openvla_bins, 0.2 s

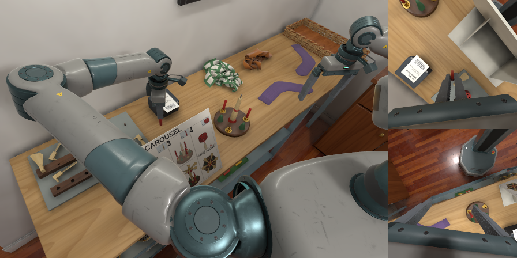R 478 -130 844, -8 59 80, -98 9 -17, 128. L -139 -60 902, -9 59 80, 6 81 -59, 12. Base. Camera 885, 9 -59 -80

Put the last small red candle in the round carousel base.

128 128 128 128 128 128 255 164 109 145 128 128 128 17 128 128 128
